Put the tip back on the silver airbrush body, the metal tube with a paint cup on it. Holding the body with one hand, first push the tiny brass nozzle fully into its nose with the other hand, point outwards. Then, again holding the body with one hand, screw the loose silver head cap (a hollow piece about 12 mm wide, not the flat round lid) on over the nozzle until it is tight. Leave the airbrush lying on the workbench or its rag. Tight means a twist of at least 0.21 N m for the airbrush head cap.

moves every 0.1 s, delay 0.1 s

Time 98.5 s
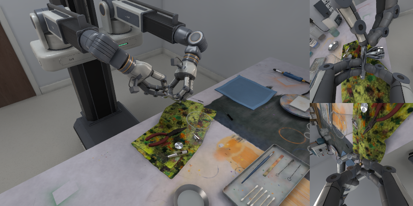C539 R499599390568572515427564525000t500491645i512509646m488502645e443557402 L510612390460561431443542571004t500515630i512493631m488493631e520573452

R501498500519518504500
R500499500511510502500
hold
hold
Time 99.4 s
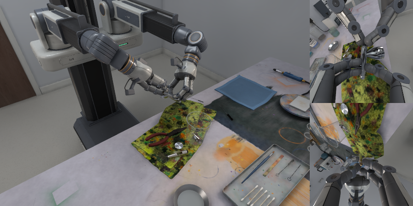C539 R500599390568571518435547560000t500491646i512510647m488503645e444557400 L510612390460561431443542571004t500515630i512493631m488493631e520573452

Rt500495500i500504500m500505500
Rt500491500i500508500m500512501
Ri500505500m500511501
Rt500496500m500509501
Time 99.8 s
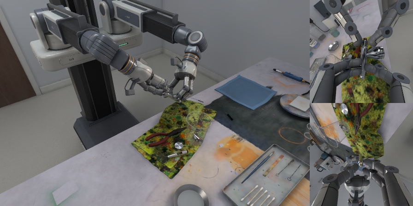C539 R500599390568571518435547560013t500483646i512516647m488511645e444557400 L510612390459560431443542571004t500515630i512493631m488493631e520572452

Ri500501500
Li500517486
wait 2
R489488499
R480480497
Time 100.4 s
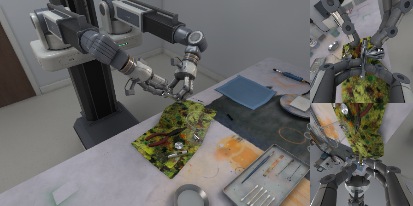C539 R500599390568571518435547560019t500481646i512518647m488517646e444557400 L510612390459560431443542571004t500515630i512493631m488493631e520572452

R483483497
hold
hold
hold
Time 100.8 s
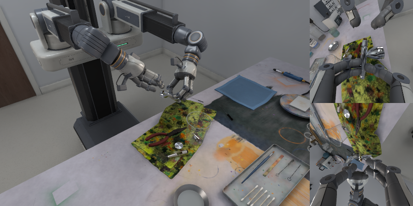C539 R494594389568571517435547560019t500481646i512518647m488517646e440553399 L510612390459560431443542571004t500515630i512493631m488493631e520572452

Rm500501501
Rt500492503i500508502m500509503
Rt500474505i500526505m500527505
Rt500458503i500542503m500539503
Rt500454497i500543498m500547497
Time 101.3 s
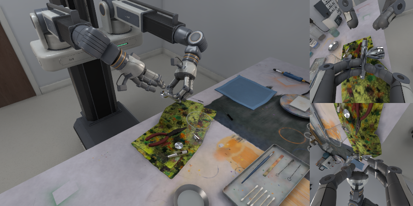C539 R495594388568571518435547560037t500472649i512526649m488527649e440553399 L510612390459560431443542571004t500515630i512493631m488493631e520572452

Rt500467495i500534495
Rt500481495
hold
Rm500503499
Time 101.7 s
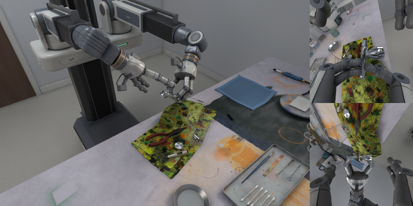C539 R495594388568571518435547560126t500427646i512571648m488571647e440553399 L510612390459560431443542571004t500515630i512493631m488493631e520572452

Rt500504500i500497500m500496500
Rt500513500i500488500m500488500
hold
Rt500510499i500490499m500489499
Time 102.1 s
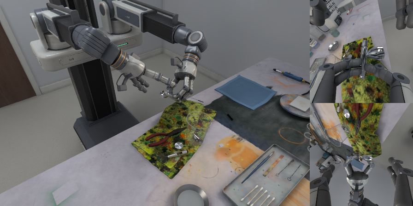C539 R495594388568571518435547560121t500430646i512569648m488568647e440553399 L510612390459560431443542571004t500515630i512493631m488493631e520572452

Rt500507499i500490499m500489499
Rt500506500i500490500m500489500
Rt500506500i500489500m500488500
Rt500506500i500488499m500487496
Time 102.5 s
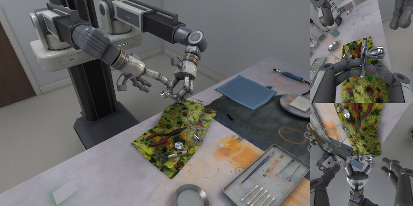C539 R495594388568571518435547560095t500442645i512555647m488553646e440553399 L510612390459560431443542571004t500515630i512493631m488493631e520572452

Rt500508500i500489495m500488492
Rt500508500i500488490m500486485
Rt500509499i500487485m500488488
Rt500509495i500489488m500489492
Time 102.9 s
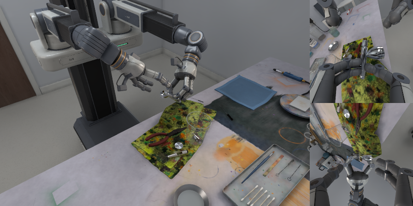C539 R495594388568571518435547560072t500450645i512540642m488537639e440553399 L510612390459560431443542571004t500515630i512493631m488493631e520572452

Rt500509491i500490493m500490497
Rt500510488i500490498m500489499
Rt500512489i500488500m500495500
Rt500510492i500495500m500495500
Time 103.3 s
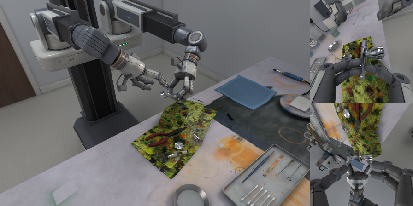C539 R495594388568571518435547560046t500462637i512527631m488524631e440553399 L510612390459560431443542571004t500515630i512493631m488493631e520572452

Rt500508496i500495500m500496500
Rt500506499i500497500
Rt500505500
Rt500507500i500498500
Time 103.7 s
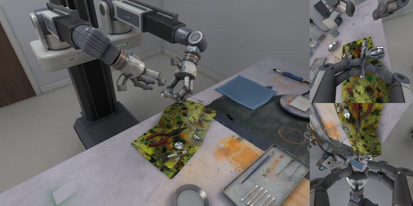C539 R495594388568571518435547560030t500472629i512520631m488519631e440553399 L510612390459560431443542571004t500515630i512493631m488493631e520572452

hold
Rt500505500
Rt500500499i500499500m500499500
Rt500501499i500497499m500497499
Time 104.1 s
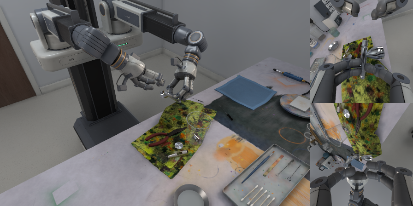C539 R495594388568571518435547560020t500480629i512517631m488517631e440553399 L510612390459560431443542571004t500515630i512493631m488493631e520572452

Rt500500499i500499500m500499500
Rt500503499i500498499m500498499
R499499501498498500500t500502501i500501500m500501500
R499499501487487497500
R500498501475475494500
R500498501469468492500
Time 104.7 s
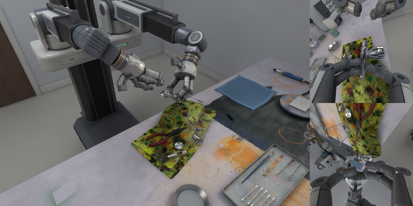C539 R494594388567572518434548557017t500482629i512516630m488516630e440553399 L510612390459560431443542571004t500515630i512493631m488493631e520572452

R499499501468466491500
R499499501468466491500
R499499501468467492500
R500499501468467492500
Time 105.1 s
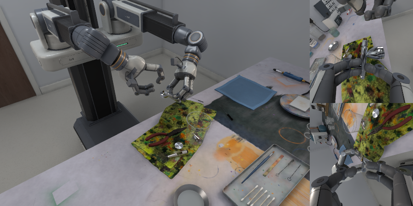C539 R495594388568571518430570490017t500482629i512516630m488516630e439554399 L510612390459560431443542571004t500515630i512493631m488493631e520572452

R500500501468467492500
R500500501468467491500
R500500501468467491500
R500500501467467491500
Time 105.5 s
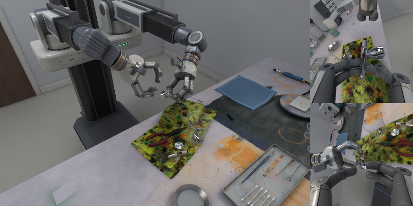C539 R495595388568571518452562437017t500482629i512516630m488516630e439554399 L510612390459560431443542571004t500515630i512493631m488493631e520572452

R500500501467467492500
R500500501467468492500
R500500501468468492500
R501500501468467491500
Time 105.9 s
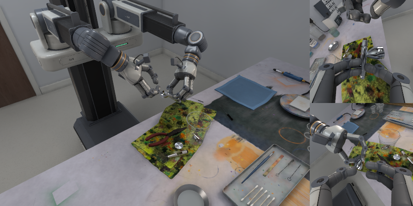C539 R495595389569570517503521402017t500482629i512516630m488516630e439555399 L510612390459560431443542571004t500515630i512493631m488493631e520572452

R501500501467467491500
R500500500467467491500
R500500501467468492500
R501501501467468492500
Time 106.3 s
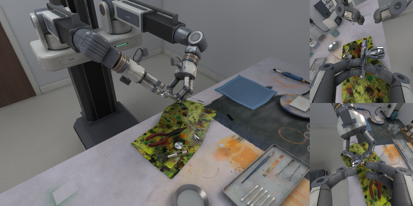C539 R496596389570569518548473416017t500482629i512516630m488516630e439556399 L510612390459560431443542571004t500515630i512493631m488493631e520572452

R501501501467468492500
R501501501467467492500
R501501501467468492500
R501502501467468491500
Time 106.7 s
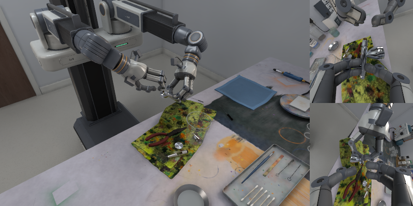C539 R496597388570569518570437467017t500482629i512516630m488516630e440557399 L510612390459560431443542571004t500515630i512493631m488493631e520572452

R501502501467468491500
R501502501466468492500
R501502501466468492500
R501502501467468492500
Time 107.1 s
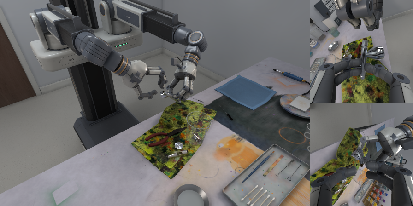C539 R497598389571569518565427523017t500482629i512516630m488516630e440558399 L510612390459560431443542571004t500515630i512493631m488493631e520572452

R501502501467468492500
R502502501466468492500
R502502501466468491500
R502502501466468491500
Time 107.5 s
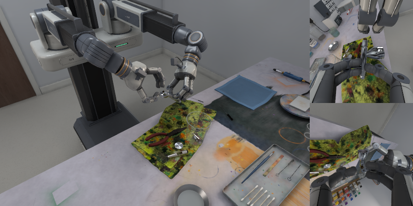C539 R498600389571568517527451583017t500482629i512516630m488516630e441559399 L510612390459560431443542571004t500515630i512493631m488493631e520572452

R501502501469470492500
R501501501480481495500
R500499501492493498500
hold
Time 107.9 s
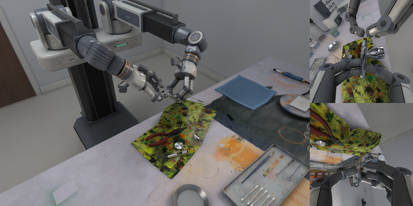C539 R499601389572568518487488598017t500482629i512516630m488516630e441561399 L510612390459560431443542571004t500515630i512493631m488493631e520572452

hold
R502501501
R504504501
R506505502
